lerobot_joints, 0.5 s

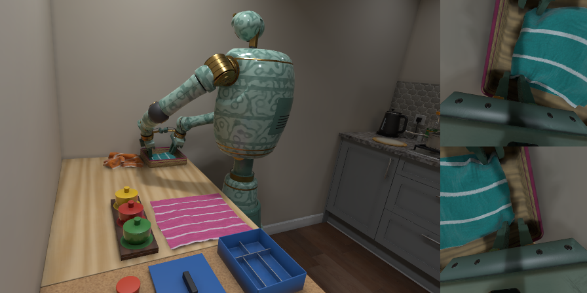R joints 43 -1 -75 62 40 -79 26, 478 33 30, 40 3 -91, 83 -44 35, 20. L joints 48 25 -69 60 83 -57 -74, 533 152 26, 22 -34 -91, -86 38 -35, 19. Torso joints 451. Base. Camera -594 1129 537, 53 -80 -28, -81 -57 10
{"right_j1.pos": 43.1, "right_j2.pos": -0.9, "right_j3.pos": -74.9, "right_j4.pos": 62.3, "right_j5.pos": 40.0, "right_j6.pos": -79.0, "right_j7.pos": 26.4, "right_grip.pos": 18, "left_j1.pos": 48.0, "left_j2.pos": 25.0, "left_j3.pos": -69.3, "left_j4.pos": 59.8, "left_j5.pos": 82.6, "left_j6.pos": -56.6, "left_j7.pos": -73.9, "left_grip.pos": 17, "t1.pos": 451.0, "forward.pos": 0.0, "left.pos": 0.0, "turn_left.pos": 0.0}

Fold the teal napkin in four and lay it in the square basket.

{"right_j1.pos": 43.7, "right_j2.pos": -1.1, "right_j3.pos": -74.7, "right_j4.pos": 60.6, "right_j5.pos": 39.8, "right_j6.pos": -78.1, "right_j7.pos": 25.8, "right_grip.pos": 21, "left_j1.pos": 48.4, "left_j2.pos": 23.7, "left_j3.pos": -68.8, "left_j4.pos": 57.5, "left_j5.pos": 83.1, "left_j6.pos": -56.1, "left_j7.pos": -75.5, "left_grip.pos": 22, "t1.pos": 450.9, "forward.pos": 0.0, "left.pos": -0.1, "turn_left.pos": 0.0}
